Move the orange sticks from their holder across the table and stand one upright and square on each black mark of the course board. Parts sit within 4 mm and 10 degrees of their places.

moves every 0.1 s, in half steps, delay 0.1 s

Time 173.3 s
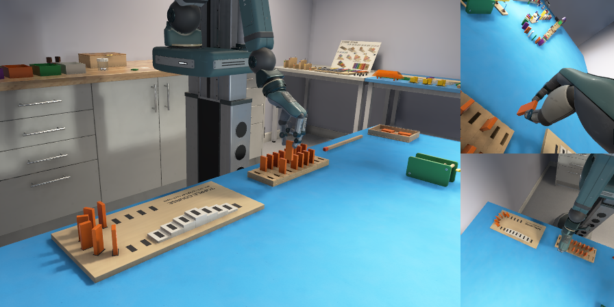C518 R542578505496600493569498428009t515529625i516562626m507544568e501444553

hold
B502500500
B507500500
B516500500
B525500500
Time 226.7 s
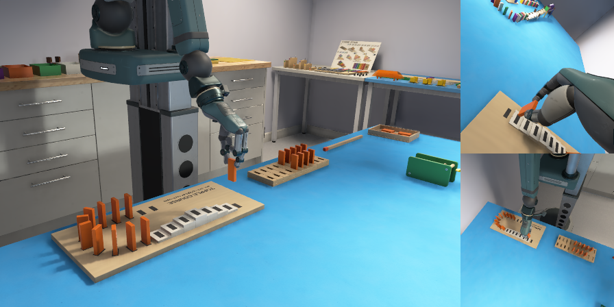C518 R494578457501600498568498427009t516529625i515563625m506544568e450444500

B565500501
B560500501
B555500501
B548500501
B541500501
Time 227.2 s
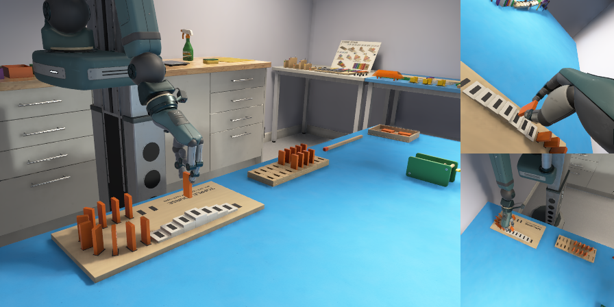C518 R475578437501600498568498427009t516529625i515563625m506544568e428444479

B533500501
B526500501
B517500500
B508500500
hold
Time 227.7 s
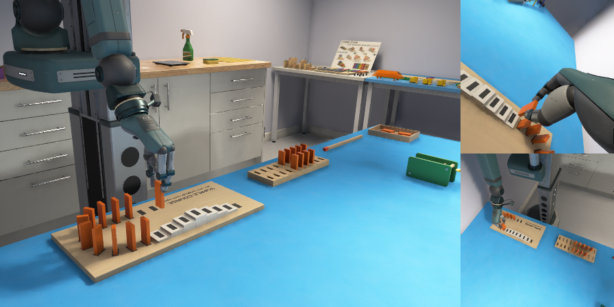C518 R465578427501600498569498427009t516529625i515563625m506544568e420444470

hold
hold
hold
R501518497501500502500
R501536495
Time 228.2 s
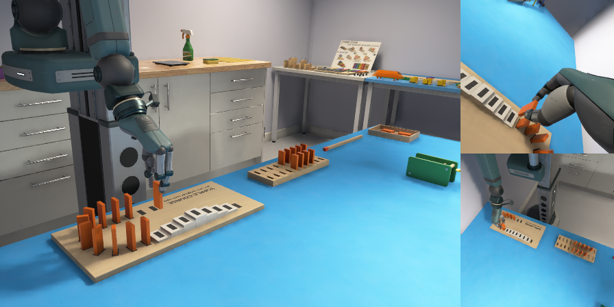C518 R465579427500600499569499427009t516529625i515563625m506544568e420445470

R500552496
R499556498
R500548500
R500534500
R500520500
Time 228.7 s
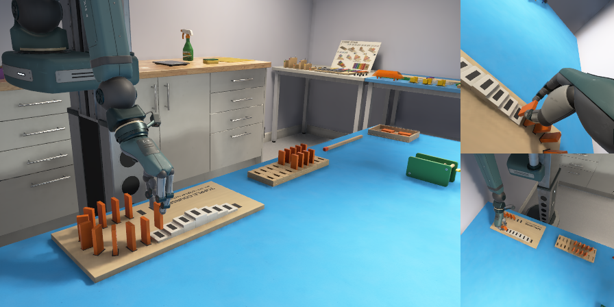C518 R465592427500600499569499427009t516529625i515563625m506544568e425455465

R500510500
hold
hold
hold
Rt500503500i500498500
